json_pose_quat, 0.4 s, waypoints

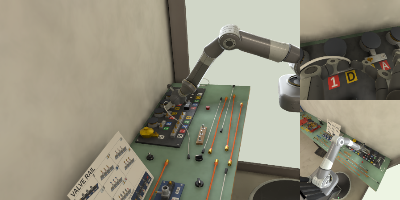R 816 -102 63, 63 -27 -73, -34 -94 5, 4, tips 0 -15 158, 30 112 167, 0 12 161, -30 111 167. Base. Camera 273 1548 1019, 33 -82 -46, -94 -32 -12
{"arm": {"position": [0.816, -0.102, 0.063], "rotation": [0.089, 0.917, -0.152, 0.359], "gripper": 0.004, "thumb": [0.000, -0.015, 0.158], "index": [0.030, 0.112, 0.167], "middle": [0.000, 0.012, 0.161], "ring": [-0.030, 0.111, 0.167]}, "base": [0.000, 0.000, 0.000]}

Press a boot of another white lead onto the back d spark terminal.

{"arm": {"position": [0.816, -0.101, 0.055], "rotation": [0.086, 0.916, -0.154, 0.359], "gripper": 0.000, "thumb": [0.000, 0.010, 0.139], "middle": [0.000, -0.028, 0.126], "ring": [-0.030, 0.112, 0.167]}, "base": [0.000, 0.000, 0.001]}
